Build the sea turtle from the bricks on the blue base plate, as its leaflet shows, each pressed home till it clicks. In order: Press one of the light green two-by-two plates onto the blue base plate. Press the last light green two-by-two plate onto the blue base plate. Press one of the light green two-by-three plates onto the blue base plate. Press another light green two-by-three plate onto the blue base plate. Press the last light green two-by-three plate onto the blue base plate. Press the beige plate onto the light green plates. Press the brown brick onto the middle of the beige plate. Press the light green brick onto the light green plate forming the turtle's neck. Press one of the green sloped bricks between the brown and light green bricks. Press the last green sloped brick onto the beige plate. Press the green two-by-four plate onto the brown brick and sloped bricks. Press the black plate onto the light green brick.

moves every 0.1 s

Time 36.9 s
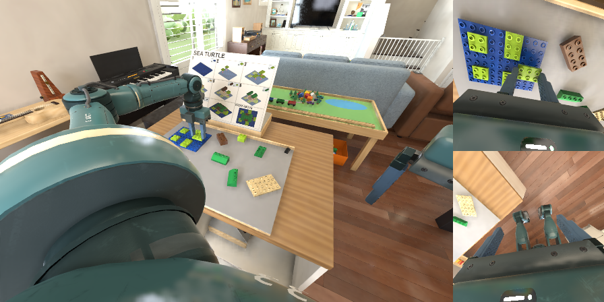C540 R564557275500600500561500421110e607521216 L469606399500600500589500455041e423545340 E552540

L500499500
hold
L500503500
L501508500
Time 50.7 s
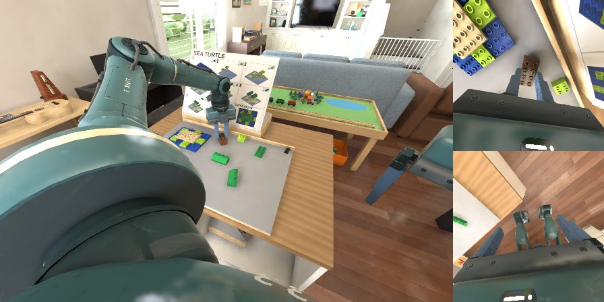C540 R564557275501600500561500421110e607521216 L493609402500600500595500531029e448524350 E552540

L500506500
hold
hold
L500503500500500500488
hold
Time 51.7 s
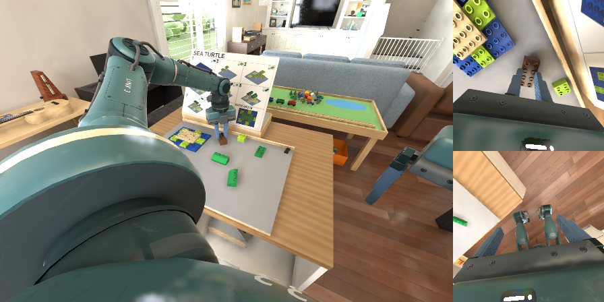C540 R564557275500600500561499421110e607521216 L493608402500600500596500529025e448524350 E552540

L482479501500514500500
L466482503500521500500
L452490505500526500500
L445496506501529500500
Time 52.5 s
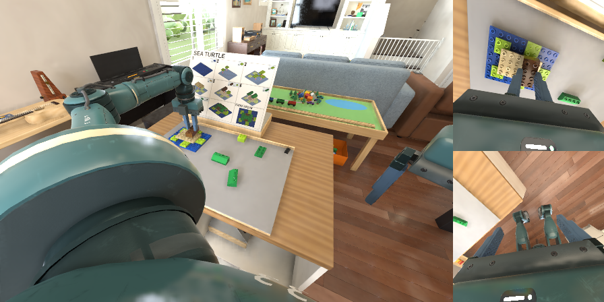C540 R564557275500600500561500421110e607521216 L460601405501600500593499463025e423548339 E552540

L485499502500510501500
L494499501500504501500
hold
hold
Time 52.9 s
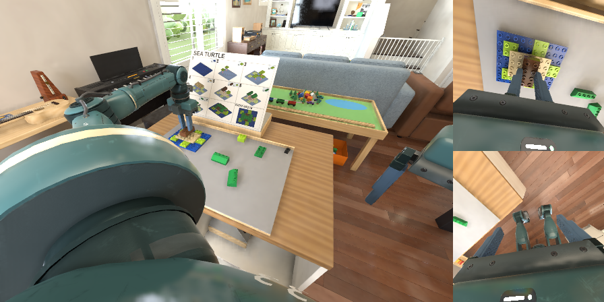C540 R564557275500600500561500421110e607521216 L456601405500600500589500454025e422550338 E552540

L501503499500499500500
L501506499
L500507500500499500500
L500506500
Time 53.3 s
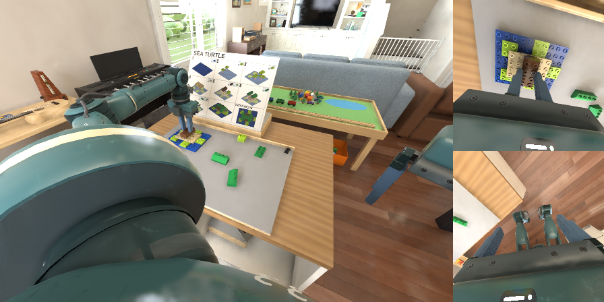C540 R564557275501600500561499421110e607521216 L456603405500600500589500455025e422551338 E552540

L500504500
hold
hold
L500506500e500497501
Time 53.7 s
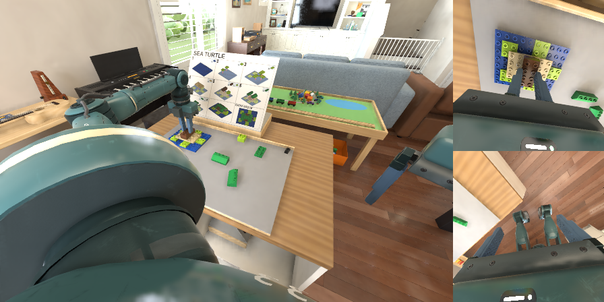C540 R564557275501600500561500421110e607521216 L456604405500600500589500455025e422551338 E552540

L500511500
L500516500
L500520500
L500518500
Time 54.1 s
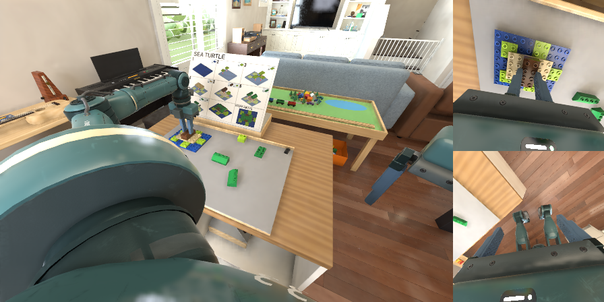C540 R564557275500600500561500421110e607521217 L457605406499600501589501455025e423550340 E552540

L499517500
L499509499
L499501499
L500499499
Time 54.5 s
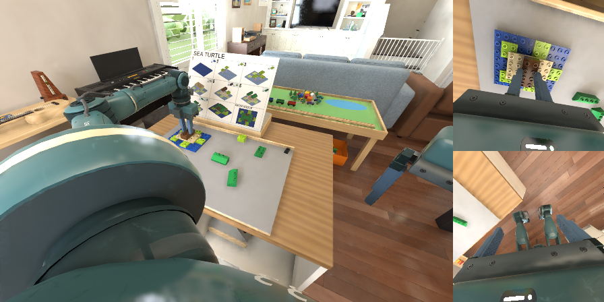C540 R564557275500600500561500421110e607521216 L456605405499600501589501455025e422550338 E552540

hold
L500499500
hold
L500499500500500500510
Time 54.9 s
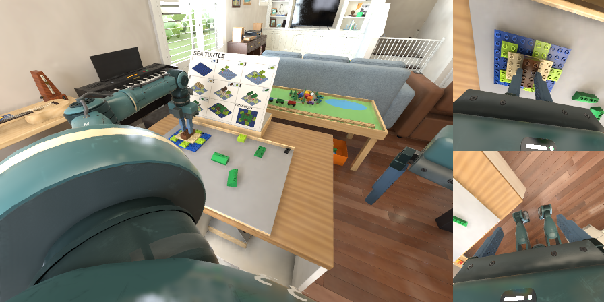C540 R564557275501600500561500421110e607521216 L456604405500600500589500455025e422551338 E552540

L500499500500500500507
hold
hold
L501499500
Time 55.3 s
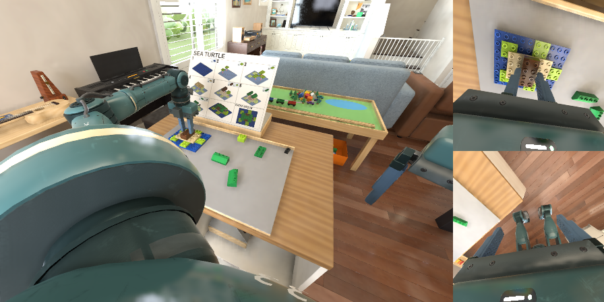C540 R564557275501600500561499421110e607521216 L456604405500600500589500455032e422551338 E552540

L507494500
L516489500
L532490499
L547495499e528437517
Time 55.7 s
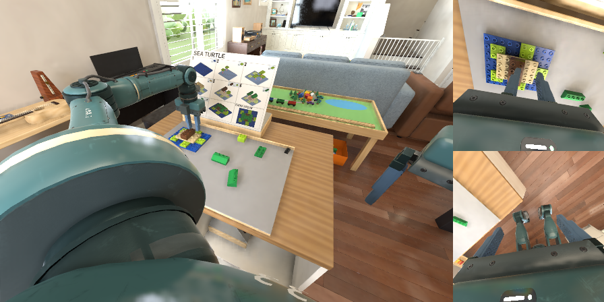C540 R564557275501600500561499421110e607521216 L466601405500600501589500455032e425542341 E552540

L557499499499500500500e544439519
L565501498499501500500e553459519
L568501498
L568501498500501499500
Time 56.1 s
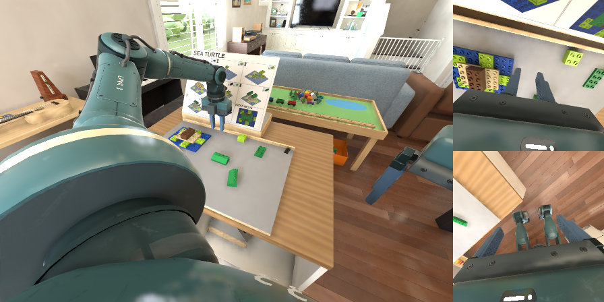C540 R564557275501600500561499421110e607521216 L493600405499600500589501454032e445522348 E552540

L565501499500501499500
L558503499
L543507499500501499500
L529510499
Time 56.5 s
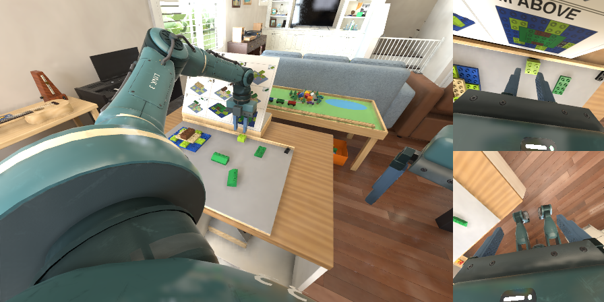C540 R564557275501600500561499421110e607521216 L514602404500600500588500453032e466521352 E552540

L514507500
L505503500
L500500500500500500500
hold
hold
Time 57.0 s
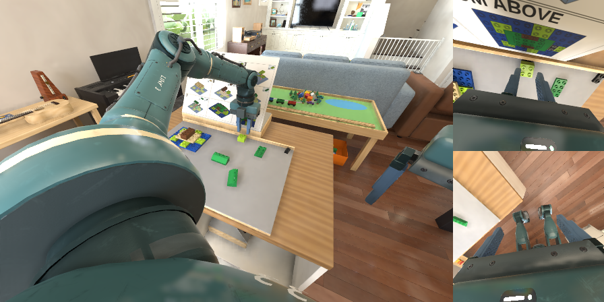C540 R564557275501600500561499421110e607521216 L517604404500600500588500453032e470522352 E552540

L497507499500498500497
L495514499500496500500
L496515499500496500500
L499511499
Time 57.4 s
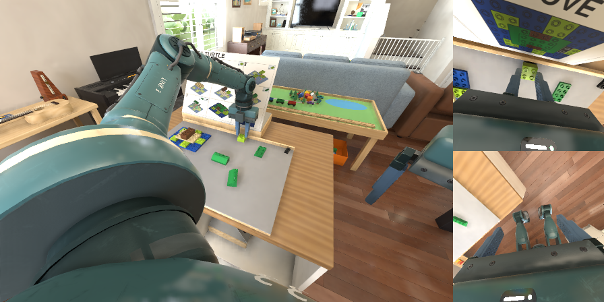C540 R564557275501600500561499421110e607521216 L516608404500600500590500457029e469523352 E552540

L500506500
hold
L500502500
hold
L500502500500500500489
hold
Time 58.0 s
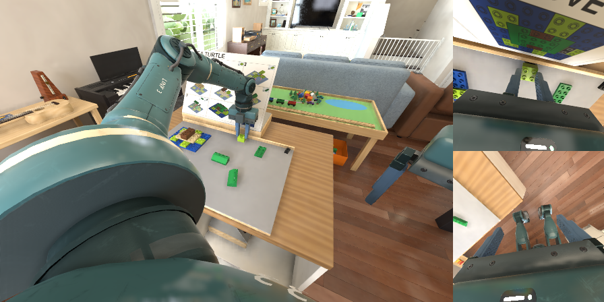C540 R564557275501600500561500421110e607521216 L516609404500600500590500457028e470524353 E552540

hold
hold
L499500500
L497491499
L492480499500501500490
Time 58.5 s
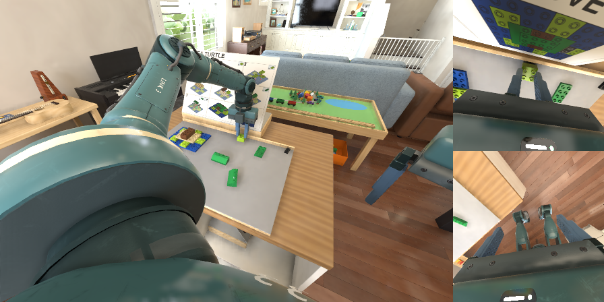C540 R564557275500600500561499421110e607521216 L515608404500600500590500457025e468523352 E552540

L474478497
L455485494
L441493492
L437498491499501500500
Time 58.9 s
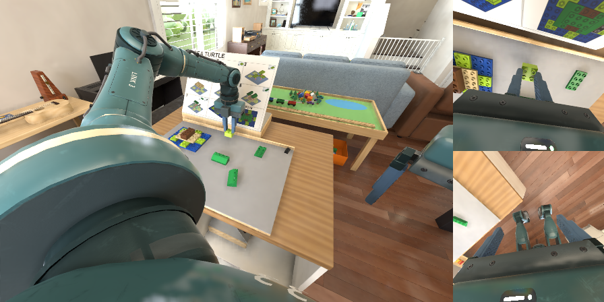C540 R564557275500600500561500421110e607521216 L498601402500600501590500456025e450520349 E552540

L440500491
L446501492500501501500e445539482
L456501494500501501500e456555482
L466502496500501501500e471564484
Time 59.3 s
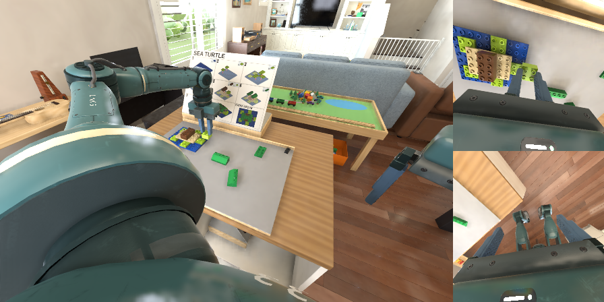C540 R564557275500600500561500421110e607521216 L476601398501600500589499455025e427537342 E552540

L479502498e487544490
hold
hold
L499499500
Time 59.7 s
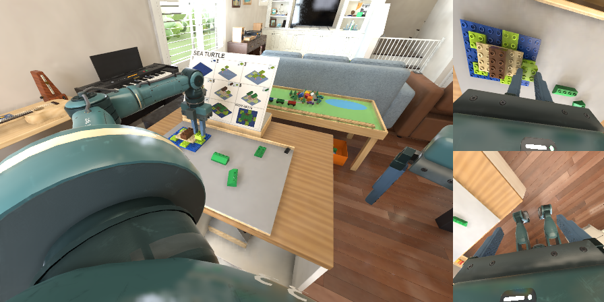C540 R564557275500600500561500421110e607521216 L471602397500600500589500455025e423548340 E552540

hold
hold
L501503501
L501506501
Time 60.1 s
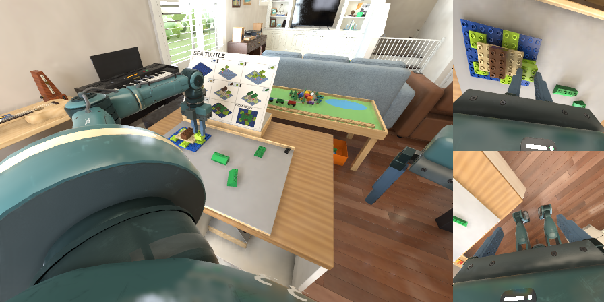C540 R564557275501600500561500421110e607521216 L471602398500600500589500455025e423548340 E552540

L501507501
L500507501
L499505501
L498504501
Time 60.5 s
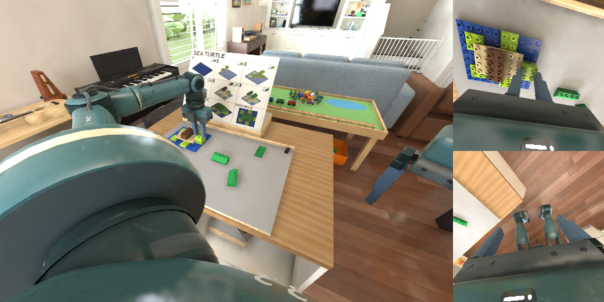C540 R564557275501600500561499421110e607521216 L471605398500600500589500455025e424547340 E552540

hold
hold
hold
L500506500
L500511500
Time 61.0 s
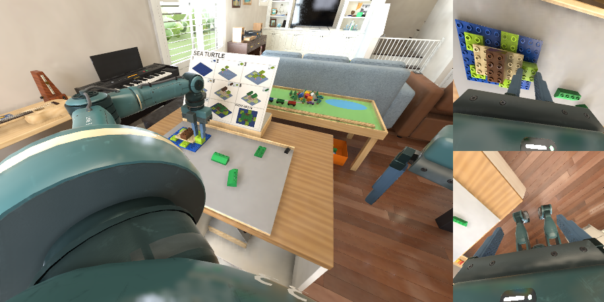C540 R564557275501600500561500421110e607521217 L471605398500600500589500455025e424547340 E552540

L500515500
L499517500
L499519500
L499517500
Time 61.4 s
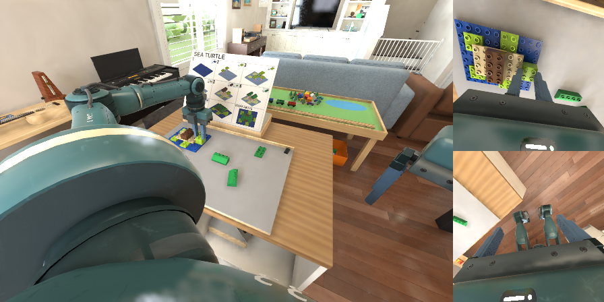C540 R564557275501600500561500421110e607521217 L471606399499600501589501455025e424545341 E552540

L499509500
L499501500
L499499500
hold
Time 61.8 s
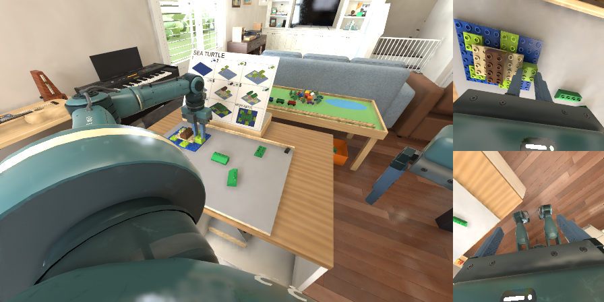C540 R564557275500600500561499421110e607521216 L470606398499600500589501455025e424547339 E552540

hold
hold
L500499500500500500536
hold
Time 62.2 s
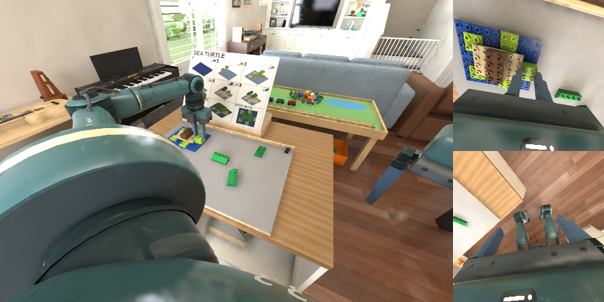C540 R564557275501600500561499421110e607521216 L470606398500600500589500455030e424548340 E552540

hold
hold
hold
hold
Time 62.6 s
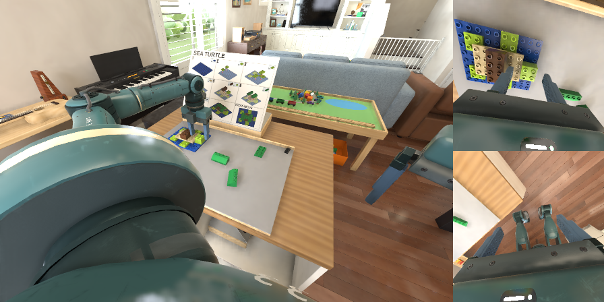C540 R564557275501600500561499421110e607521216 L470606398500600500589500455061e423548340 E552540

L501499500
L502493498
L505487494
L513488484
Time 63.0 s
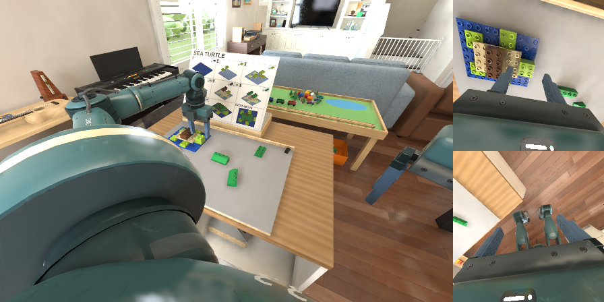C540 R564557275501600500561499421110e607521216 L472602396500600500589500455061e423548339 E552540

L523493473
L531497464500501500500
L535499460
L533501462499501500500e504484505
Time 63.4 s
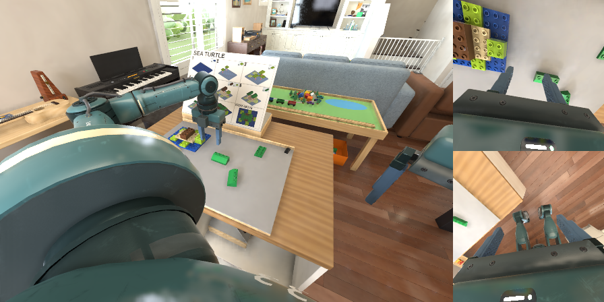C540 R564557275501600500561499421110e607521216 L485601381500600501589501454061e423550339 E552540

L529503466499501500500e504474506
L521506474
L514508483
L507507492
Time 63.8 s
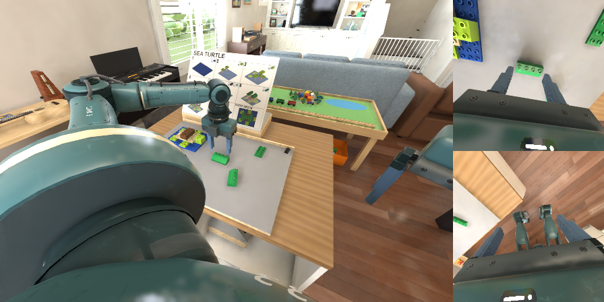C540 R564557275501600500561499421110e607521216 L493603372500600501588500453061e425541341 E552540

L502503497
hold
hold
hold
hold
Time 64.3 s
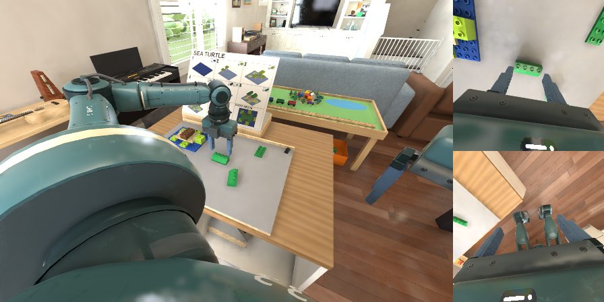C540 R564557275501600500561500421110e607521216 L494604372500600500588500453061e425540341 E552540

L499508500
L499515499
L499515499
L500511500
